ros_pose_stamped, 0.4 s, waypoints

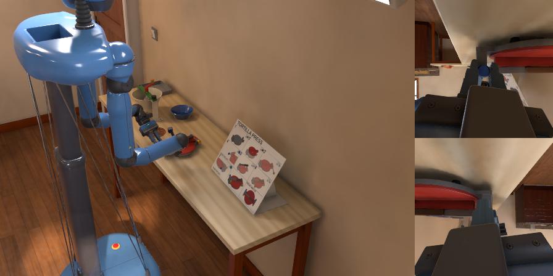R 397 2 58, 6 71 -70, -98 -9 -17, 0. L 387 122 60, 17 -81 -56, 98 9 17, 21. Base. Camera -512 -1858 1375, 45 73 -51, 85 -52 1
right_pose: {position: {x: 0.3971, y: 0.0020, z: 0.0583}, orientation: {x: -0.702, y: 0.596, z: 0.226, w: 0.316}}
right_gripper: {position: 0.0000}
left_pose: {position: {x: 0.3869, y: 0.1222, z: 0.0595}, orientation: {x: 0.624, y: 0.626, z: -0.255, w: 0.392}}
left_gripper: {position: 0.0207}
base: {forward: 0.0000, left: 0.0000, turn_left: 0.000}

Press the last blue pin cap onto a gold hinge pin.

right_pose: {position: {x: 0.3962, y: 0.0017, z: 0.0575}, orientation: {x: -0.704, y: 0.595, z: 0.227, w: 0.315}}
left_pose: {position: {x: 0.3876, y: 0.1195, z: 0.0595}, orientation: {x: 0.627, y: 0.626, z: -0.251, w: 0.390}}
left_gripper: {position: 0.0000}
base: {forward: 0.0000, left: 0.0004, turn_left: 0.000}
